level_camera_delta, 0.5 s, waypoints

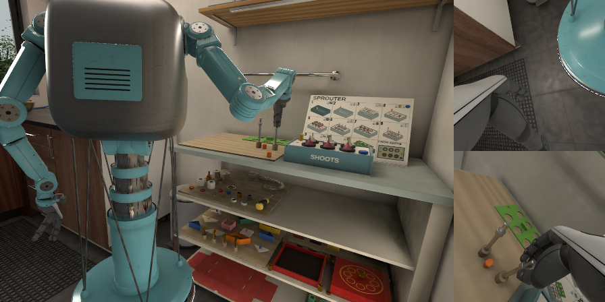R 232 118 1068, 0 100 0, 22 0 98, 12, tips 15 31 124, 24 58 125, 6 58 125. L -677 563 812, -12 83 -55, 8 -54 -84, 96, tips 15 12 123, 21 -106 124, 4 -106 125. Base. Camera 1007, 1 23 97, 100 -4 0

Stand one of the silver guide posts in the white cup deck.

R502442498500500500488t500510497i499496499m500496498 L500500500 B500500500
